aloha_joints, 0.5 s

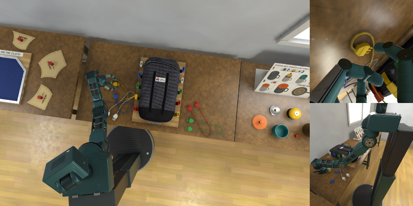R joints -9 37 59 0 -96 108, 553 -12 26, -11 -63 -77, -12 -76 64, 52, tips 0 30 106, 32 18 153, -32 18 152. Torso joints 676. Base. Camera 182 -321 1524, 12 0 -99, -11 -99 -1
[-0.163, 0.640, 1.030, 0.006, -1.677, 1.894, 0.35, 0.000, 0.030, 0.106, 0.032, 0.018, 0.153, -0.032, 0.018, 0.152, 0.676, 0.000, 0.000, 0.000]

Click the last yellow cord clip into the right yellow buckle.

[-0.164, 0.638, 0.970, 0.004, -1.606, 1.893, 0.35, 0.000, 0.029, 0.106, 0.032, 0.018, 0.152, -0.032, 0.018, 0.152, 0.676, 0.000, 0.000, 0.000]
